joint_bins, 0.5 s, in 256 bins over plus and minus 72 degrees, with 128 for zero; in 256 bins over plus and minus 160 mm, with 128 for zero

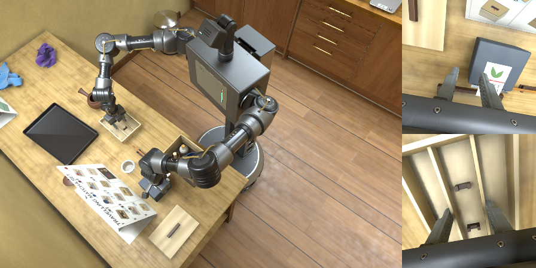R joints 93 41 -122 92 -60 1 42, 528 -351 29, 0 0 -100, -99 -17 0, 56. L joints 105 15 -120 89 -64 15 -8, 568 154 142, 0 0 -100, 16 -99 0, 36. Torso joints 746. Base. Camera 630 631 1453, -26 -39 -88, -78 62 -5

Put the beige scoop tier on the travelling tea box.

133 129 130 133 123 129 132 115 128 128 128 128 128 128 128 84 128 128 128 128
